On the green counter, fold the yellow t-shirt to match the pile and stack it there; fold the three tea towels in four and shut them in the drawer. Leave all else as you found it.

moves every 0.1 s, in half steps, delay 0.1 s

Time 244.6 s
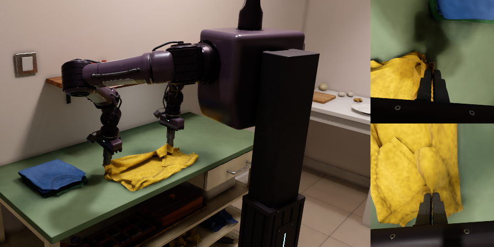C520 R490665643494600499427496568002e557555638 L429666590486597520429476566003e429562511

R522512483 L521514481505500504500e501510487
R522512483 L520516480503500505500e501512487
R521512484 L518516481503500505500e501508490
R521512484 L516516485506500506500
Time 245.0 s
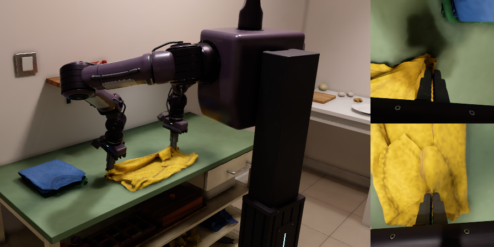C520 R494667640494600499427496568002e560556639 L433669586483596523429472564003e429563508

R517512486 L516514487506500506500
R513508491 L512510490503500505500
R510504493 L508506495503500505500
R507502496
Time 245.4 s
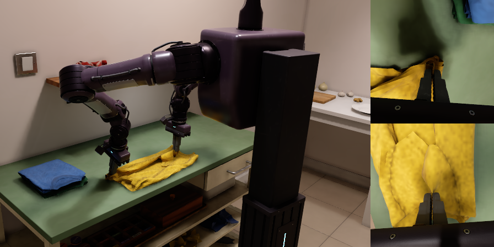C520 R497670637494600499427496568002e562557640 L436672584479594526430467564003e429565505

R503500498
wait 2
R503502498 L503500498
R507508496 L505504497
R508514495 L507508496
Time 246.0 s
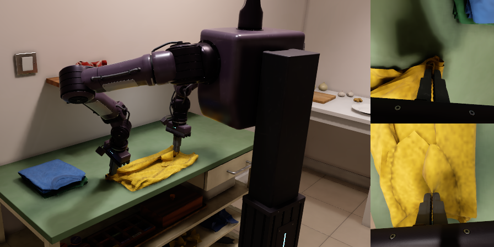C520 R497670637494600499427497568002e562557640 L436673584479594527430466563003e429565505

R510518493 L505510497
R508516495 L505510497
R507510496 L505506497
L503502498
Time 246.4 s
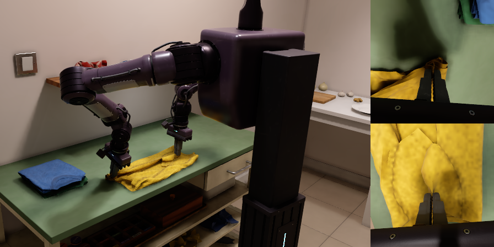C520 R499674636494600499426497568002e563560640 L437675583479594527430466563003e430566505

hold
hold
R502500499500500500510 L502498499500500500510
R502500499500500500508 L502498499500500500507
hold
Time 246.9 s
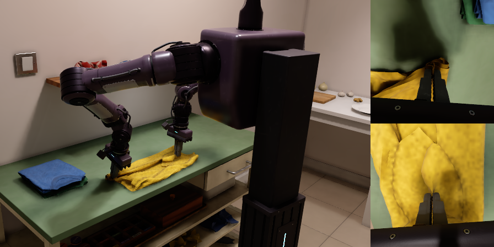C520 R499675635494600499427497568002e563560640 L437676583479594527430466563003e430567505

hold
hold
hold
R504498499500500500510 L502498499501500502510
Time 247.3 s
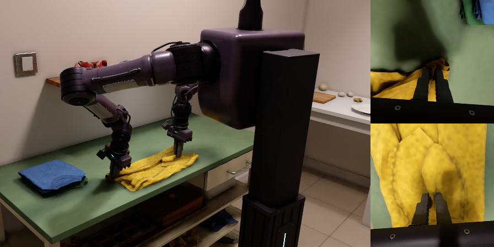C520 R499675635494600499427497568010e563560639 L437676583479594527430466563010e430566505

hold
L503500498500500500500
hold
hold
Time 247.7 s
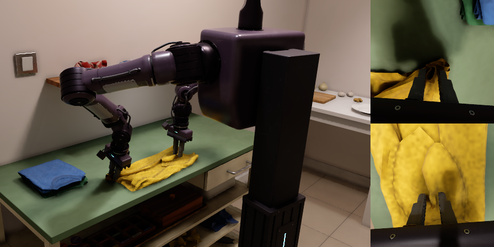C520 R499675635494600499426497568020e563560640 L437676583478594527430466563020e430567505

R505498497 L505496497
R507498493e497496499 L510496493500500500503
R512498490e503494501 L512496490
R516498487500500500504e504498502 L514498488
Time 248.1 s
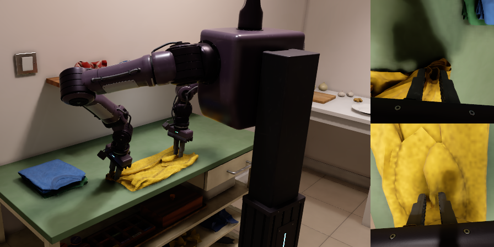C520 R500675634494600499426497568020e563560640 L438676582479594527430466563023e430567504

R515496490 L512498490
R512496490498502501506 L511496491500500500503
R511490491499504503500 L510488493497502499500
R511484491501506502508 L510484493493506497500
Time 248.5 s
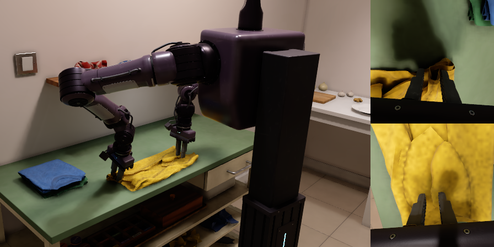C520 R502674632494600498427497569025e565559641 L440675580479594527430466563026e430566502

R507476493501508502500 L510476493491508497500
R506472491500508500500 L510470493491508497504
R509470492500506500500 L509470496491506497500
R506472491501508502504 L506472498491508497500
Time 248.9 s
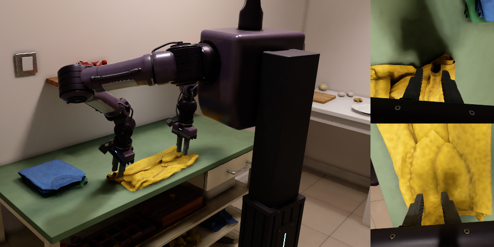C520 R504669630493600499431496572028e568557642 L442670578483596522433472569030e429564503

R506478491501516502500 L506478498493518497500
R507482488498524501500 L504482499493528497503
R506484487498530501500 L504484499493532497500e497484507
R503486483499530503503 L506484501494532499500e498484511
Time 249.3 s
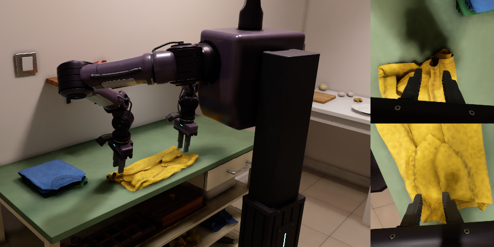C520 R505664628492600500442495582032e571555643 L443665578488598519445478580033e429562503

R501484483499528503500 L506484501493532500500
R502484482498528501500 L506484501494532499504
R501484483499528503500e500498500 L506484501494532499500
R501486480499528503503e497498499 L504486499494532499500
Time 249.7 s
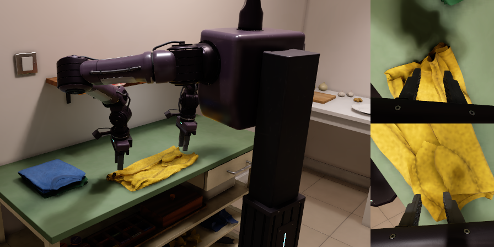C520 R504661625490600502462495592035e573556644 L443662579493598517466482592037e428559504

R498484479498530501500 L504486499494532499500
R498486479498530501500 L504486499494532499503
R498486479499528503500 L504486499494532499500
R498486479499528503504 L506486501494530499500
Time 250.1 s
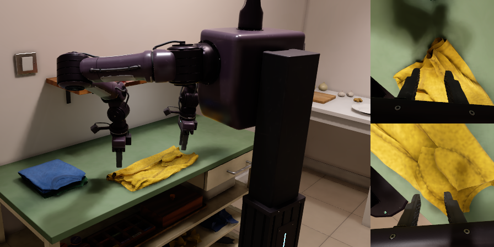C520 R504658620490599503484495599038e572556644 L444659579498599513490486599040e428556505

R498488479500528500500 L506486501493530500500
R498488479498528501500 L504488499494532499503
R498490479499528503500 L504488499494532499500
R497490481499530503503 L504488499494532499500
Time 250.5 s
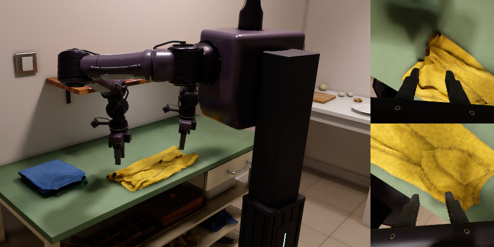C520 R503656616489599505506496600042e571557643 L444657579502600509514491599043e428555508

R498490482499530503500 L504490499494532499500
R499490484498528501500e488500496 L503492501494532499504e502488525
R500492486498528501500 L503492501494532499500
R500494488499528503503 L503492498493532500500
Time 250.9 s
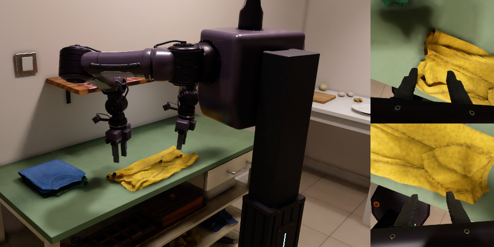C520 R502654612489599507528497596045e569558642 L445655579504600504538495592047e428552511

R500496488499528503500 L503494498493532500500
R501494490501528502500 L504494499494532499503
R501496494499528503500 L503496498494530499500
R502498496498528501500 L502496496494528499500
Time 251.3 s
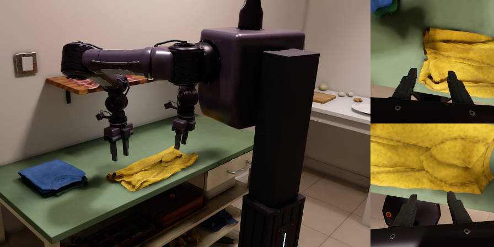C520 R501653610489599509548497588048e567560641 L445654579505600498559499580050e428551515

R503498498500518500500 L503498498497518499500
R502498499500504500503 L503498501
hold
hold
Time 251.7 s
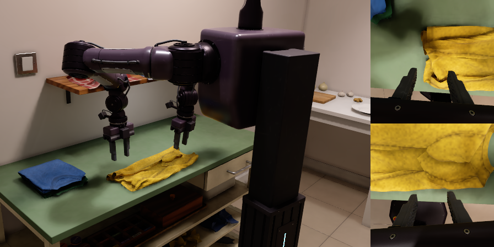C520 R501653610490599509557498582048e567561641 L445654579505600496568500574050e429550517

hold
R503498501500500500503
hold
hold
hold
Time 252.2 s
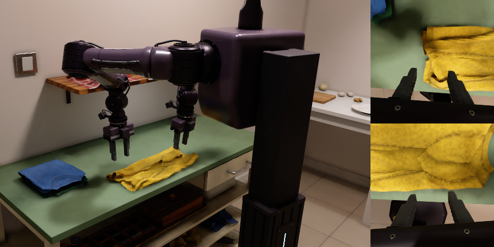C520 R501653610490599509557498582051e567561641 L445654579505600496568500574050e429550517

B500503498
B499511492
B499522484
B498533477
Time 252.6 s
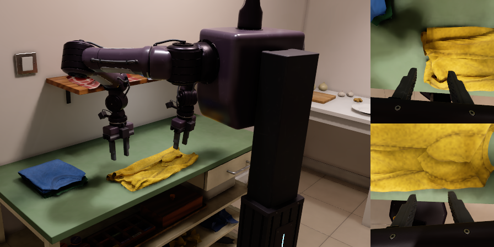C520 R501653610490599509558498581051e567561640 L444654579505600495569500573050e427550517

B498542470
B498549465
B498553462
B498555461
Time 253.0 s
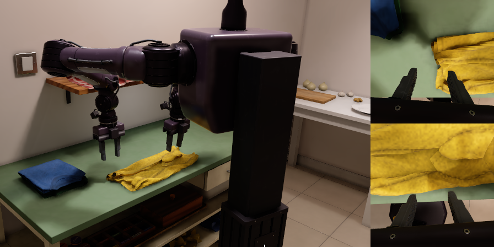C520 R494653602491599510566498575051e563561628 L434654577505600495575500566050e413550518

B498554461
B498551463
B498545467
B498538473
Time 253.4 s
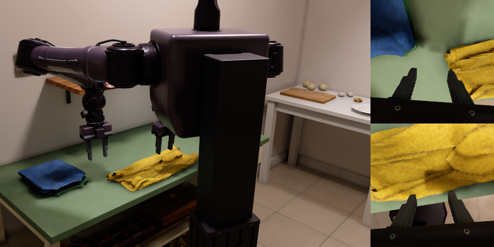C520 R485653595493599511574498567051e557561612 L422654577504600495583499556050e395550521

B498528480
B499517488
B500506495
hold
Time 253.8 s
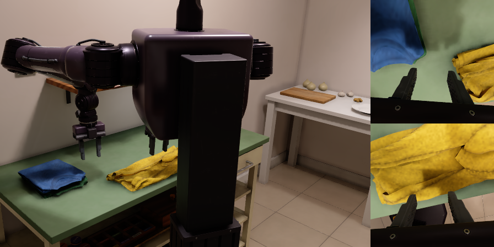C520 R480653591493599512578498563051e553561603 L417654577504600494585499552050e385550523

hold
hold
hold
hold
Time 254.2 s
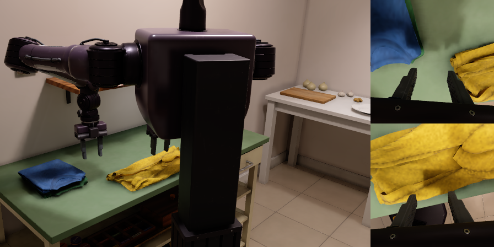C520 R481653592493599512578498563051e553561603 L418654578504600494586500552050e385550523

hold
hold
hold
R498502494500498500500 L507500500500496500500
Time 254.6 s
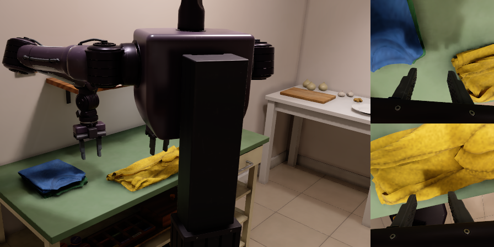C520 R480653592493599512578498563051e552561603 L418654577504600494585500552050e385550523

R490504485502496499500 L510504501502490499500
R482508476503494501500 L514508503502488496500
R474512467503494501503 L518512502502490496503
R468518459502496499500 L524518503501490497500
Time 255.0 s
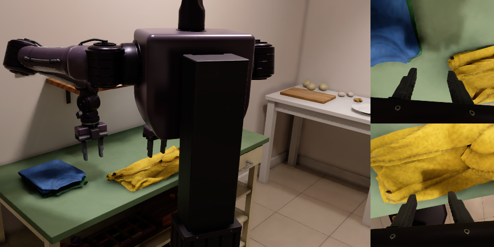C520 R477654588493599513575497566051e549562603 L420655578506600496582498558050e385551523

R463522455502496499504 L528520506502490499500
R461522452503496501500 L530522509502490499500
R459524448503496501506 L532524508501490497500
R460526450502494499500e437514474 L530526506502490496500
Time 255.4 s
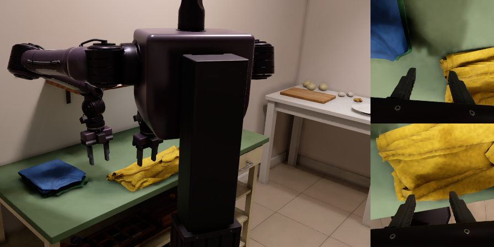C520 R469659578493599514573496568057e537566599 L425661580508600497577496564053e387555526

R461526452502494499500e444516472 L528526506503490498500
R465524458503496501500e454518473 L525524505502490499500
R471524464503496501503 L523524506501490497503
R481524474502494499500 L517522503501488497500
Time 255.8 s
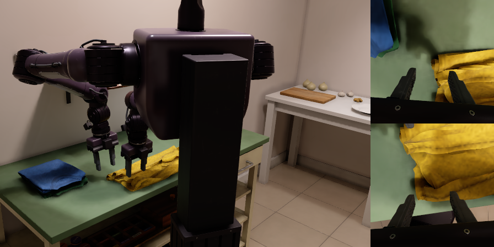C520 R460665568493599515571494570060e525570593 L431667581510599499572494569053e389559529

R489522483 L513520501503490498500
R495522492501498502500 L507520500502494499500
R501522497 L502520499
R504522499 L503520498
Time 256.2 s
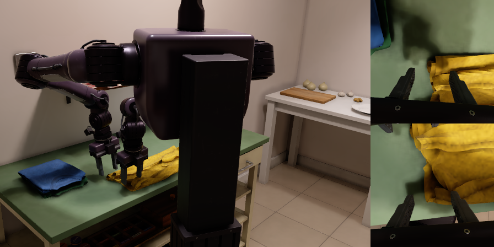C520 R457671565493598516569493572060e520574589 L433672582512599500567492574056e390563529

R503522498 L502520499
R502522499 L502520499
R502520499 L502518499
R502518499 L502516499
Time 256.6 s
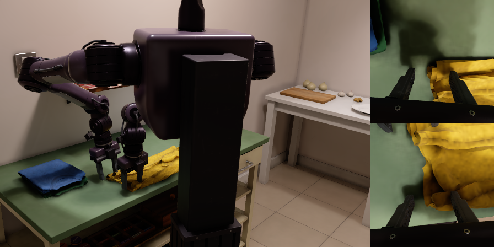C520 R457676566493598516569493572060e520576588 L433677582512599500567492574056e391565530

R502516499 L502514499
R502512499 L502510499
R503508501 L502506499
hold
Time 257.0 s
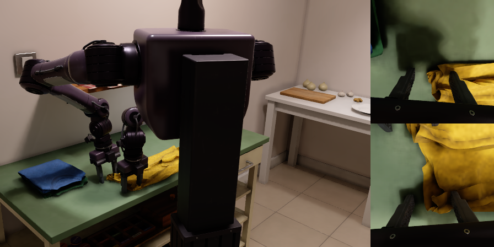C520 R457679566493598516569493572060e520578587 L433679582512599500567492574056e392567531

hold
R506502501499500498493 L504502499502500499493
R508502504501500497485 L507502503503500498487
R512502507503500498500 L508502504
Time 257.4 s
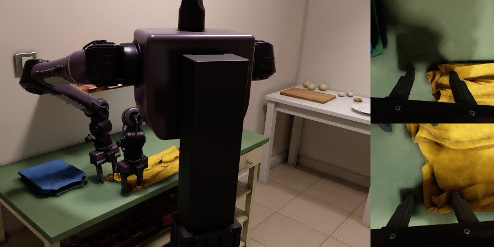C520 R457679566493599516569493572061e520578587 L433679582512599500567492574056e392567531

R513502508503500498477 L513502508504500495484
R514504510502500496500 L511502505
R510502508504502495486 L508502504505500497493
R509502506505502497500 L512502507507500496500
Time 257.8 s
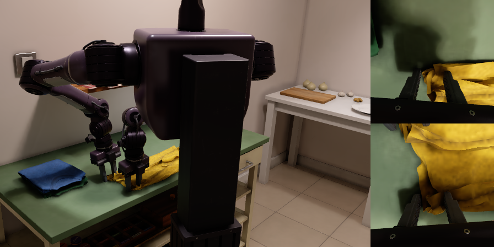C520 R459679567496598518569490572032e520578587 L434679583514599502567489573030e392567531

R508502504505500497491 L507502503506498494493
R510502508506500494500 L509502506506498494500
R509502506506502494493 L508502504504500495493
R510502508 L510502508
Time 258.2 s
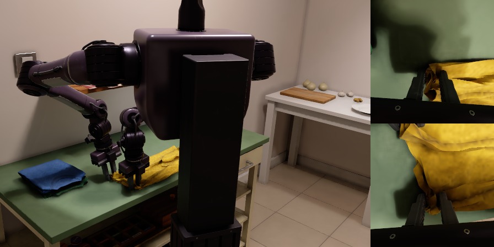C520 R460679568499598522569485571017e518578586 L435679584517598506566484574017e391568529

R509502506502500499492 L509502506500500500492
R513502508502500499492 L511502509500500500492
R512502507500500500495e503494505 L509502506500500500500
hold
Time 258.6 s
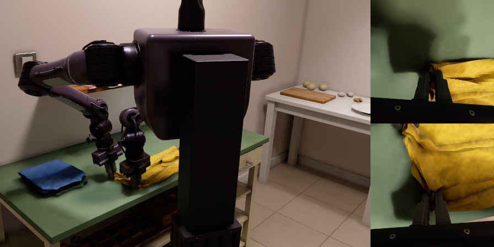C520 R461679570500597523569483570006e518578586 L436679586518598506566483573008e392568529

R507504503 L506502501
hold
hold
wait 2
R507498503500500500500 L506498501
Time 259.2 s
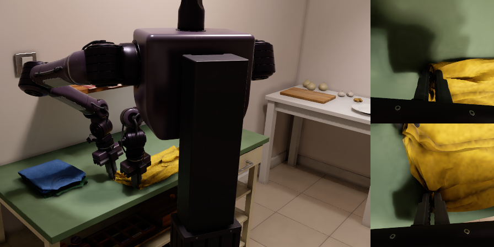C520 R461679570500597523569483571006e518577587 L437679586518598507566483573008e392568530

R507494503498500501500 L506492501499500503500
R507486503497500502500 L504484502498500504500
R506476501497498502500 L505474504e502484511
R506472501 L504470502497502502500
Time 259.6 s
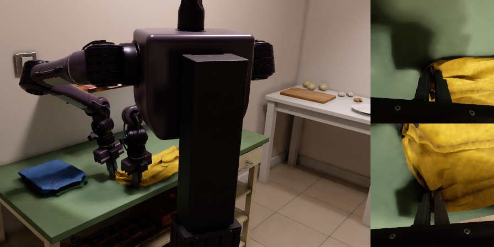C520 R462677571499598522569485571006e520576588 L437677587517598506566485573007e392567530

R504468499498498501500 L503468501498502504495
R506468498497498502500 L504468502498500504500
R506472501498500504500 L505470504497500502500
R508474504498500504500 L509472506497500502500
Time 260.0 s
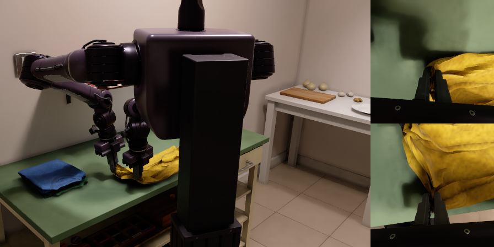C520 R463670571497598520568488572006e523573591 L438670588515599504567487573007e392563532

R509474506497500502500 L512472507495500503500
R512474507497500502500 L514470510496500505500
R511472509496500505500e524480518 L513470513496500505500
R513472508496498505500 L513470513495502503500
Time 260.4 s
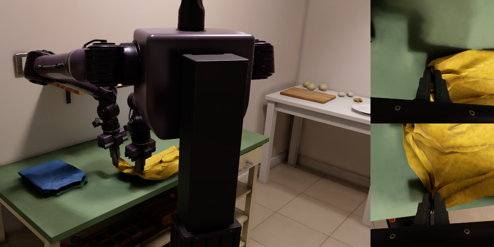C520 R464664573495598517569491572006e527571594 L440664590512599501567491574005e394561535

R514472510495498503500 L514468515497500502500
R515474512495500503500 L516472513498500504500
R514476510 L516474513496500505500
R513480508498500504500 L513476513496500505500
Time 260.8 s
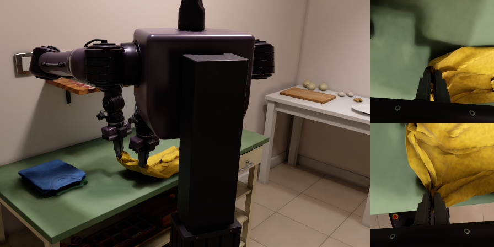C520 R467659575492599514568495573006e533567598 L442658593510600498568495573005e396558539

R509482506496498505500 L512480511496500505500
R508486504495498503500 L509486506495500503500
R507492503497500502500 L507490503495500503500
hold
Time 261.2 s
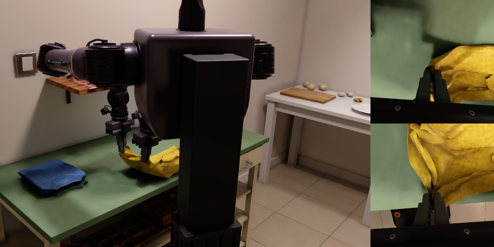C520 R469655577489599511568499573006e538565600 L444654596507600494568500574005e400556543

R501498497498500501500
L501498497
hold
B500499500
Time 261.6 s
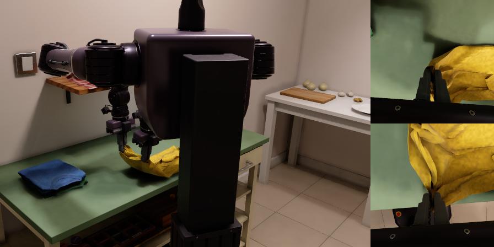C520 R468655577489599510568500573006e539565600 L445654596506600494568500574005e401556544

B504494500
B510484500
B516472501
B522462501
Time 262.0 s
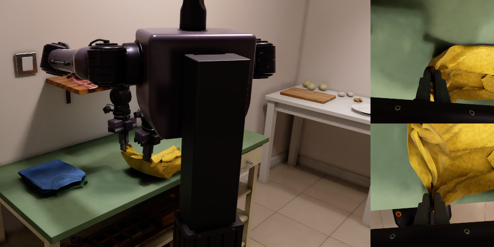C520 R471655580489599511568499573006e541565603 L447654599507600494568500574005e404556547

R509500506499500503500 B527454500
B529449500
B530448501
B530449501
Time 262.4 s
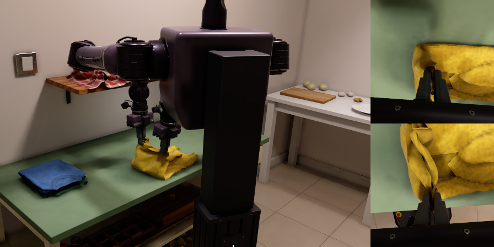C520 R487655600488599510568501573006e556565621 L463654619506600494568501574005e418556565

B529452501
R499498496 B525457501
B520466501
B514476500
